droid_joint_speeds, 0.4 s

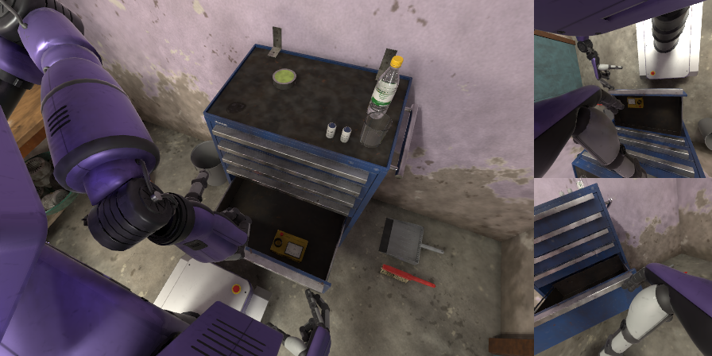R joints -55 6 21 120 107 -29 -30, 282 -407 533, 44 70 -57, 85 -53 -1, 168, tips 26 -19 216, 40 176 220, 11 183 219, -17 70 116, -37 68 104. L joints 122 -9 -86 119 90 -84 -13, 404 -138 1021, 75 24 -61, 40 58 71, 168, tips 27 18 216, 41 -183 218, 11 -183 220, -17 -70 116, -37 -68 104. Torso joints 357. Camera 207 -408 1667, 44 25 -86, 41 -91 -6

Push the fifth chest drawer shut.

[0.30, 0.43, -0.28, -0.01, -0.69, 0.40, 0.93, 0.00, 0.000, 0.000, 0.000, 0.004, 0.009, -0.003, 0.000, 0.000, 0.000, 0.000, 0.000, 0.000, 0.000, 0.000, 0.000, 0.00, 0.00, 0.00, 0.00, 0.00, 0.00, 0.00, 0.00, 0.000, 0.000, 0.000, 0.000, 0.000, 0.000, 0.000, 0.000, 0.000, 0.000, 0.000, 0.000, 0.000, 0.000, 0.000, 0.000]
